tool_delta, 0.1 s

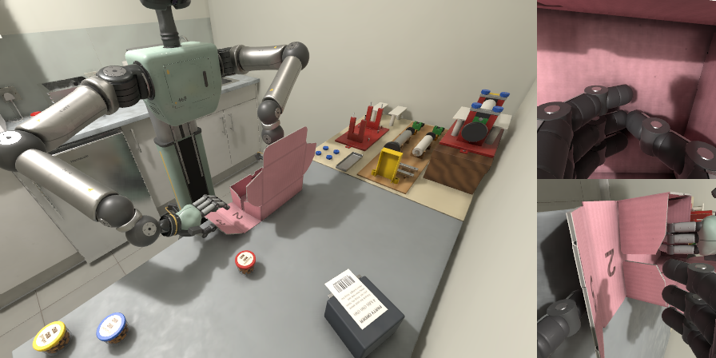R -185 546 552, 61 44 65, 31 -90 32, 60, tips 0 -40 145, 23 38 146, 0 38 146, -23 38 146. L 11 595 754, 5 100 4, 68 -6 73, 0, tips 0 8 142, 23 -4 144, 0 -5 144, -23 -5 144. Base. Camera 613, -2 59 80, 100 4 0

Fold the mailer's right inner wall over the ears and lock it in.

R499508519500500500506t500495500i500502500m500502500r500502500 L501499509501500500500t500497499i500497501m500499501r500499501 B500500500
